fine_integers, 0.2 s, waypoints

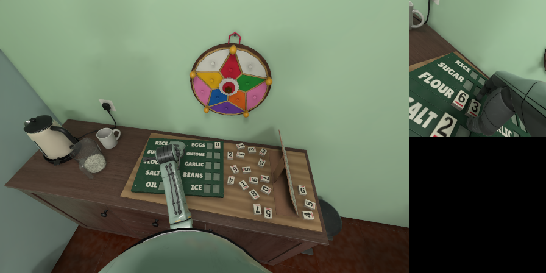R 650 -28 50, 1 -1 -100, 93 -36 1, 29, tips 20 22 149, 20 90 150, 9 52 82, -13 50 73. Base. Head -16 49. Camera 105 -22 832, 63 -19 -75, -28 -96 0
64975,-2775,4968,25762,17757,112,2939,1983,2238,14858,2001,8972,15012,851,5201,8246,-1333,4958,7312,0,0,0,-2865,8496

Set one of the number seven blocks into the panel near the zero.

64968,-2765,4961,25728,17906,122,2967,1992,2294,14859,2004,8997,15010,751,5201,8846,-1333,4858,7912,4,0,5,-2858,8496
